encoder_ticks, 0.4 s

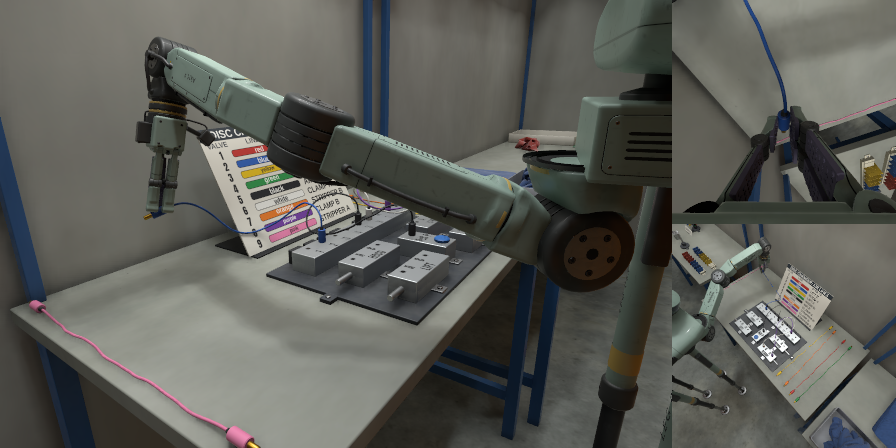R joints -25 112 88 48 90 108 105, 885 52 167, 7 25 -97, -82 57 9, 15. Torso joints 604. Base. Camera 283 609 362, 39 -87 -31, -91 -41 -2
1765,3321,3051,2592,3072,3276,3237,15,604,0,0,2048

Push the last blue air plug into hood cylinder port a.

1643,3364,3003,2683,2704,3365,3214,0,604,0,0,2048
